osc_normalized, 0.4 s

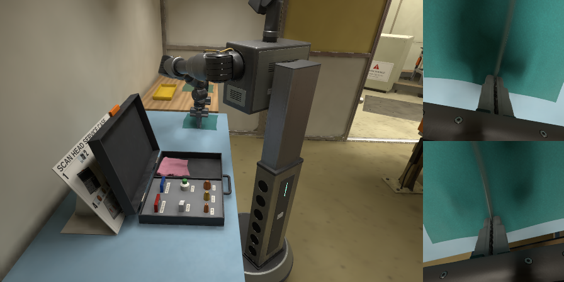R 630 -78 13, 0 0 -100, 66 75 0, 2. L 469 64 14, 1 0 -100, -67 -74 0, 2. Base. Camera -720 915 697, 69 -55 -47, -61 -79 3

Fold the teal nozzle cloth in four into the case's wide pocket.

[0.048, 0.046, 0.376, 0.003, 0.008, 0.000, 0.97, 0.040, 0.045, 0.375, 0.003, 0.012, 0.013, 0.96, 0.000, 0.000, 0.000]
